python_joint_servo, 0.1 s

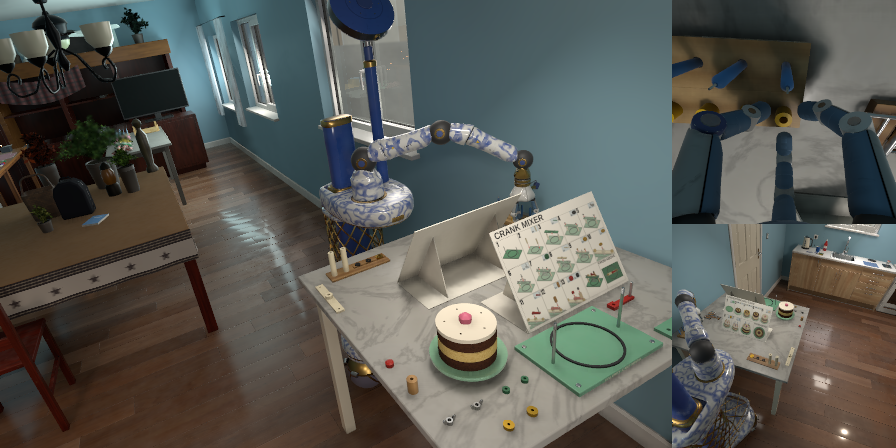R joints -49 69 -9 51 10 61 63, 499 449 40, 0 1 -100, 93 -38 -1, 32, tips 0 -24 147, 21 12 147, -21 12 147. Torso joints 585. Base. Camera 1687 -830 876, -85 34 -41, 43 89 -16
arm.servo_j([-0.863, 1.196, -0.165, 0.887, 0.183, 1.067, 1.101])
arm.gripper.move(0.032)
arm.move_thumb(0.000, -0.024, 0.147)
arm.move_index(0.021, 0.012, 0.147)
arm.move_middle(-0.021, 0.012, 0.147)
torso.move(0.585)
base.move(0.000, 0.000, 0.000)

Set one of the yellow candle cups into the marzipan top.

arm.servo_j([-0.864, 1.199, -0.164, 0.889, 0.184, 1.059, 1.101])
